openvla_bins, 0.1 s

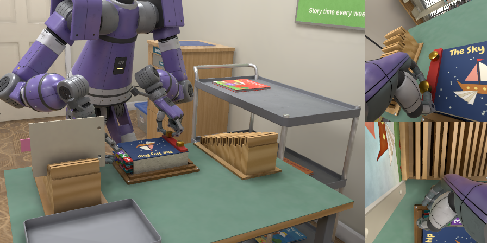R -208 98 1106, 84 54 7, -53 78 32, 27, tips 15 26 124, 21 68 125, 4 68 125, -12 69 122. L -46 52 1313, -5 95 32, -88 -19 43, 11, tips 18 -29 106, 18 -64 108, 7 -45 63, -10 -42 56. Base. Camera 538, 4 -95 -31

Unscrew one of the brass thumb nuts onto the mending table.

128 128 128 128 128 128 74 128 128 128 128 128 128 128 128 128 128 128 128 129 124 126 128 131 129 0 128 128 128 128 128 128 128 128 128 128 128 128 128 128 128
